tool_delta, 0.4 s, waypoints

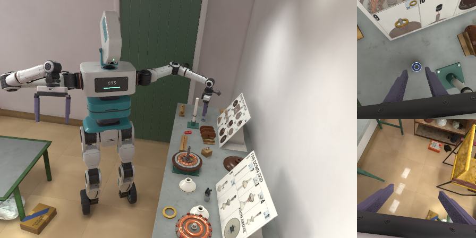R -545 704 1137, 5 91 -41, -100 3 -7, 128. L 318 955 1872, -1 100 0, -27 0 -96, 49. Base. Camera 1024, 5 48 87, 99 -11 0

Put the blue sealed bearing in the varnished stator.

R500500500 L501500552500501499500 B500500500
